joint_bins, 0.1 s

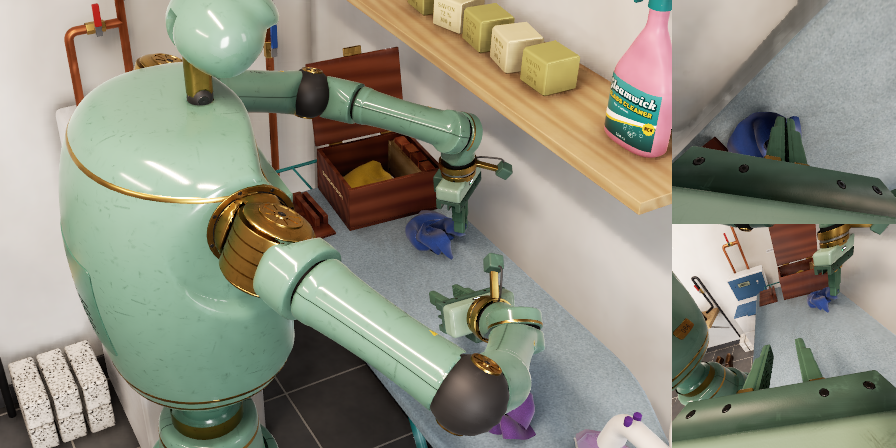R joints 70 66 -96 110 -38 43 -110, 383 -143 1017, 1 93 -37, 100 -2 -1, 32. L joints 74 18 -80 72 96 -100 32, 556 100 950, 11 0 -99, -78 -62 -9, 2. Torso joints 403. Base. Camera -268 -1173 2016, 33 75 -58, 91 -41 -1

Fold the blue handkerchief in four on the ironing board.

128 128 128 128 128 128 128 74 128 130 128 134 128 127 122 1 128 128 128 128
